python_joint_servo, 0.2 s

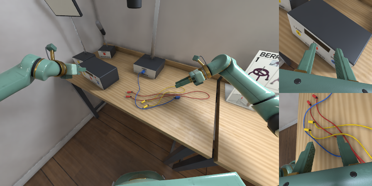R joints 53 53 -36 86 -99 94 -61, 529 -259 114, 10 78 -62, 79 -44 -42, 44. L joints 74 59 -64 106 -150 60 25, 641 286 173, 80 -17 -57, -20 -98 0, 36. Torso joints 305. Base. Head -5 48. Camera 157 -7 479, 67 -6 -74, -9 -100 0
right.servo_j([0.921, 0.932, -0.625, 1.507, -1.721, 1.642, -1.058])
right.gripper.move(0.044)
left.servo_j([1.294, 1.029, -1.124, 1.841, -2.616, 1.054, 0.433])
left.gripper.move(0.036)
torso.move(0.305)
base.move(0.000, 0.000, 0.000)
head.move(-0.091, 0.839)

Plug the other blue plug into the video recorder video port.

right.servo_j([0.960, 0.920, -0.673, 1.400, -1.690, 1.728, -1.339])
